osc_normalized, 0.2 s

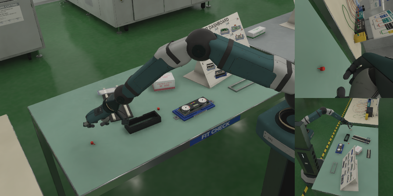R 494 -601 71, -15 -45 -88, 92 -39 4, 11, tips 17 28 106, 18 65 108, 6 43 74. Base. Camera 858 376 871, -45 -70 -56, -82 57 -7

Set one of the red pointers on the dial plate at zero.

[0.143, -0.038, -0.081, -0.037, 0.022, 0.076, 0.76, 0.000, 0.000, 0.000, 0.000, 0.000, 0.000, 0.000, 0.000, 0.000, 0.000, 0.000, 0.000]
